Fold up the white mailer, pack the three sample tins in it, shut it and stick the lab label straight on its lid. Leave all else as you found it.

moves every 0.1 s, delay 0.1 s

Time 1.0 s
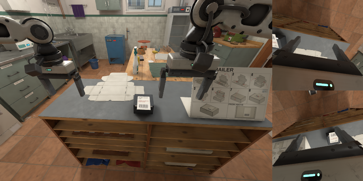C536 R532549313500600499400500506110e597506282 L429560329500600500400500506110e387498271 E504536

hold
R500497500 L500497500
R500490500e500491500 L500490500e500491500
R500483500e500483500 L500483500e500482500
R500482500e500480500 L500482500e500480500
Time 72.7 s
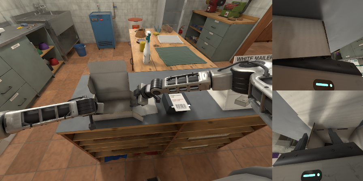C546 R490619349444578528492529405069e581544310 L436621334475581552403477489023e391557271 E490546

R506504504 L494514502
R506495503 L495513502
R513482506502499494500e508481500
R522471509502499491500e512472499
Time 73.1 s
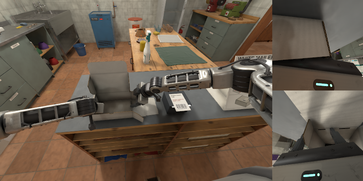C546 R492616349448581528493529404080e582540310 L436620334474581553403476489027e391556270 E490546

R524467508501500490500e511472498
R524470508501501490495e512475496
R516481507499504494500e506483498
R506492507495509500484
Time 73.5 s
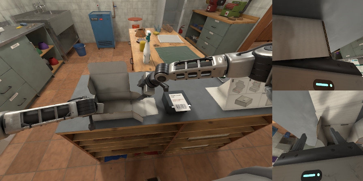C546 R502604351458586530497532405075e587531309 L436621334474581553403476489027e391556270 E490546

R501498509491517504500
R501499510489525506482
R500500510487531508500
R499501510485534509486
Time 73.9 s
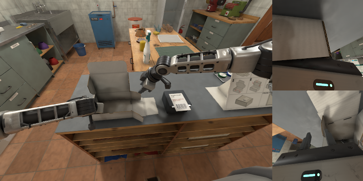C546 R504600354462588530472520406041e586529309 L436620334474581553403476489027e390556270 E490546

R498501510485533509500e494502503
R498502510486532509487e493503503
R495502511486533510500e493504503
R491504511485534510493e490505504
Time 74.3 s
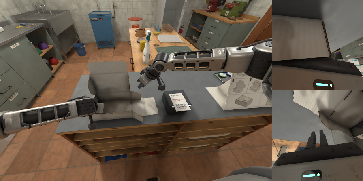C546 R503601359465589529424491435014e583533311 L436621334474581553403476489027e391557270 E490546

R488505511486533510500e487508505
R487506509488530510495e487506505
R489509507491522507500
R492513506494513504500
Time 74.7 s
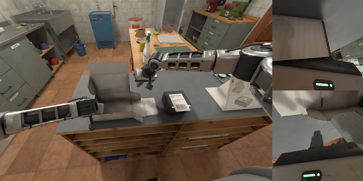C546 R499602362465590528407471475000e578534312 L436621334474581553403476489027e391557270 E490546

R495526504497506502500
R498537503
R499527501
R500510501
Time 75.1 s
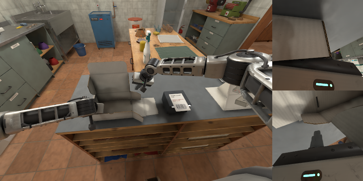C546 R497612364465590527406467489000e574540313 L436621334474581553403476489027e391557270 E490546

hold
hold
hold
R499501502
R503501497501500500500
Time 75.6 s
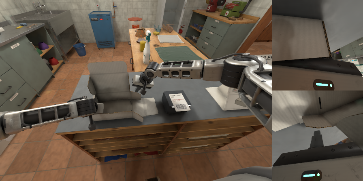C546 R497614364465590527406467489000e574541313 L436621334474581553403476489027e391557270 E490546

R509501488502502500500
R511502482504503500500
R507502478507504501500e518498493
R502503477510505501500
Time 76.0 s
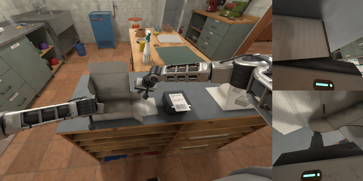C546 R501614358466588533406467490000e579541311 L436621334474581553403476489027e390557270 E490546

R497502478513505501500
R492502479515505501500
R486501482516505502500
R481501486515505502500
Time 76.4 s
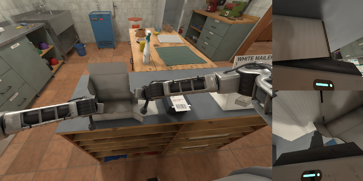C546 R498614346467577555406467490000e583548307 L436621334474581553403477489027e390557270 E490546

R478501491515505502500
R474501496513505502500e473520503
R473501500510504501500
R474501506507502500500
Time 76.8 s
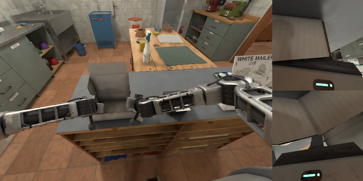C546 R489615343470564570406467490000e576556308 L436621334474581553403476489027e390557270 E490546

R475501511503501500500
R481501512501500500500
R491501507501500500500
hold
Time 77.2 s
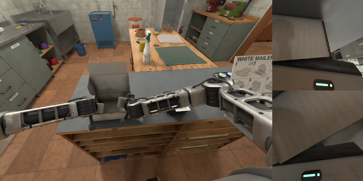C546 R481615347471561574406467490000e566560309 L436621334474581553403477489027e391557270 E490546

hold
R506501498499499500500
R516501490498499500500e518496498
R525501490496499500500e526492497
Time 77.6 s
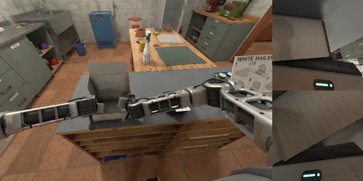C546 R483614346470561574406467490000e566560309 L436621334474581553403477489027e391557270 E490546

R528500498494498499500e530486497
R528497502490497498500
R525492499486495498500
R520485488482494497500
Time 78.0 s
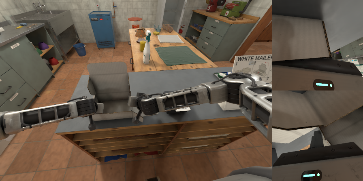C546 R495613343469569565406467490000e579554308 L436621334474581553403477489027e391557270 E490546

R514479473478493496500
R508480460476492495500e513467501
R502485453476492495500e504474503
R498493450478493496500e498486503
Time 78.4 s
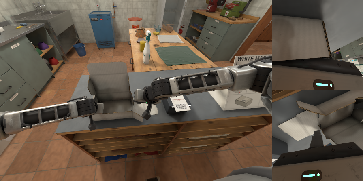C546 R501603327468589532405469490000e588537307 L436621334474581553403476489027e391557270 E490546

R494500449482494497500e493496504
R492510458488496498500
R494521473493498499500
R498530488497499499500
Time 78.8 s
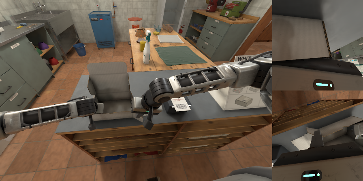C546 R498607309469594512405470490000e586539309 L436620334474581553403476489027e391556270 E490546

R502536498
R508532506
R515520513
R517509520
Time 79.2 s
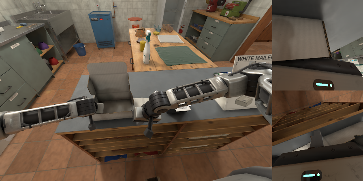C546 R501618309469595511405470490000e586545307 L436620334474581553403477489027e391556270 E490546

R515502525e510490496
R508498529
R500495531
R492494530
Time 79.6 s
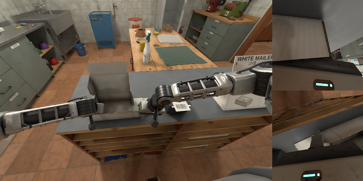C546 R506619322469594511405470490000e590542306 L436621334474581553403476489027e391557270 E490546

R486493527
R481493522
R475494516
R471496508e474498512
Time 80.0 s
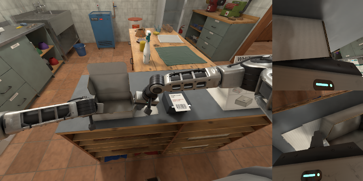C546 R500616331469594511405470490000e584541309 L436621334474581553403477489027e390557270 E490546

R469497501
R470498493
R473500486
R481501486
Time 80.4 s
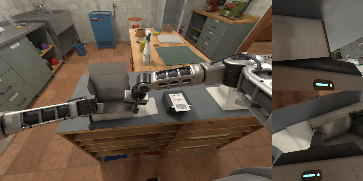C546 R487614329470595511405471490000e573541313 L436621334474581553403477489027e390557270 E490546

R491502492
hold
hold
R505502506
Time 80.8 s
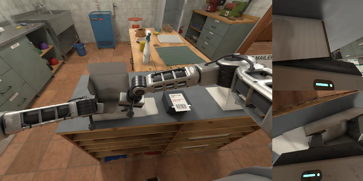C546 R484614326469594512405470490000e569542314 L436621334474581553403476489027e391557270 E490546

R514502514
R522501516
R526501509500500498500e520492495
R529500505500500496500
